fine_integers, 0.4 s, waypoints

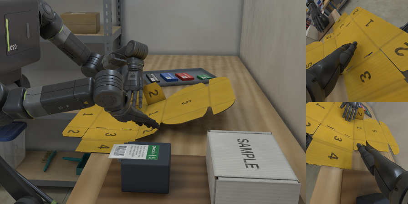R 568 -248 855, 0 3 -100, 20 98 3, 30, tips 56 104 74, 27 144 97, 4 153 102, -18 145 97, -40 123 85. L 433 167 817, 0 10 -99, -12 99 10, 31, tips 55 -104 74, 27 -143 97, 5 -157 97, -17 -145 98, -40 -123 85. Base. Camera 890 -1153 1302, -25 91 -32, 96 27 1
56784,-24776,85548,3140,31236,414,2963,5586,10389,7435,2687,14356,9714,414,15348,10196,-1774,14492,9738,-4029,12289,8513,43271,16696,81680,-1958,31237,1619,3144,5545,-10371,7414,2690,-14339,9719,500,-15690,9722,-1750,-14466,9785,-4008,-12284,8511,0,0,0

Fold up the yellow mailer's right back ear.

59925,-26241,81229,2060,31351,-53,2932,5594,10420,7446,2676,14282,9753,392,15351,10157,-1793,14409,9822,-4034,12279,8523,43108,16842,80754,-1933,31354,2704,1660,5631,-10413,7422,2690,-14240,9819,204,-14387,11259,-1756,-14243,9932,-4019,-12280,8489,1,1,1
